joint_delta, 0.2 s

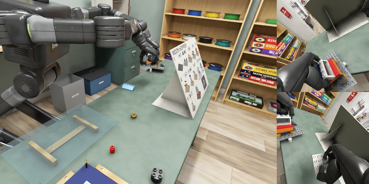R joints 103 3 -94 87 57 -78 82, 548 113 866, 0 0 -100, 99 13 0, 15, tips 17 26 106, 17 67 109, 6 44 65, -10 42 57, -22 41 53. L joints 117 65 -117 95 82 -42 23, 587 364 842, 2 -1 -100, -98 21 -2, 30, tips 17 -15 124, 16 -76 125, 7 -45 62, -10 -43 56, -22 -42 51. Torso joints 189. Base. Camera 492 -760 1173, 1 87 -49, 100 3 8

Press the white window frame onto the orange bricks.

R500500500500500500500486t500502499i501495497m500500500r500500500l500500500 L500494500495508490497485t499490499i501512498m500500500r500500500l500500500 B500500500
